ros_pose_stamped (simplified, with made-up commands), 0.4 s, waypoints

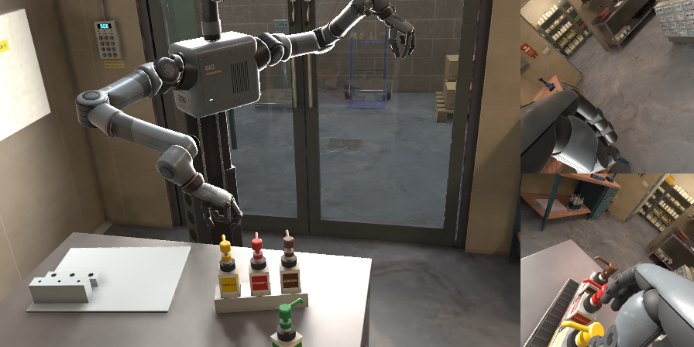R 566 -323 1144, -1 1 -100, 65 76 0, 45, tips 17 16 124, 26 77 124, 6 78 124, -13 40 66. L 428 537 1430, 0 0 -100, -90 -44 0, 5, tips 17 -36 124, 24 -57 125, 6 -57 125, -13 -40 67. Base. Camera 1709 -929 1906, -75 49 -43, 57 82 -7
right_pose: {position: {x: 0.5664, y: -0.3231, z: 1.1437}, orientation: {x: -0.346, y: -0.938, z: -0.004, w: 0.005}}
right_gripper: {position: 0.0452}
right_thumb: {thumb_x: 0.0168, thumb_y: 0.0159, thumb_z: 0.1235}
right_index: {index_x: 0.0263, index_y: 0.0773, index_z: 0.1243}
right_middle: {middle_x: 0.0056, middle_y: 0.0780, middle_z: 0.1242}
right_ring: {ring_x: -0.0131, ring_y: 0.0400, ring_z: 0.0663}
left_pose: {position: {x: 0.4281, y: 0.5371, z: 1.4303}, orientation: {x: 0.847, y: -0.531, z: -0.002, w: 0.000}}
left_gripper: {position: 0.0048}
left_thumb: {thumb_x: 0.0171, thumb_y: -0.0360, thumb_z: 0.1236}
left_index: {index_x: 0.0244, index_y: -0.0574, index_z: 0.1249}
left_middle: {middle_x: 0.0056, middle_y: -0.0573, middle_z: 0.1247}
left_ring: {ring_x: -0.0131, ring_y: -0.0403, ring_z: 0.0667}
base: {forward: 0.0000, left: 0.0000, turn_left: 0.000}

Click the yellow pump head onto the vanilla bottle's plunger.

right_pose: {position: {x: 0.5841, y: -0.3278, z: 1.1223}, orientation: {x: -0.347, y: -0.938, z: -0.003, w: 0.002}}
right_gripper: {position: 0.0425}
right_thumb: {thumb_x: 0.0173, thumb_y: 0.0161, thumb_z: 0.1234}
right_index: {index_x: 0.0260, index_y: 0.0767, index_z: 0.1244}
right_middle: {middle_x: 0.0056, middle_y: 0.0775, middle_z: 0.1243}
right_ring: {ring_x: -0.0131, ring_y: 0.0400, ring_z: 0.0665}
left_pose: {position: {x: 0.4263, y: 0.5381, z: 1.4305}, orientation: {x: 0.847, y: -0.531, z: -0.002, w: 0.000}}
left_gripper: {position: 0.0049}
left_thumb: {thumb_x: 0.0172, thumb_y: -0.0360, thumb_z: 0.1236}
left_index: {index_x: 0.0244, index_y: -0.0569, index_z: 0.1248}
left_middle: {middle_x: 0.0056, middle_y: -0.0577, middle_z: 0.1249}
left_ring: {ring_x: -0.0131, ring_y: -0.0406, ring_z: 0.0670}
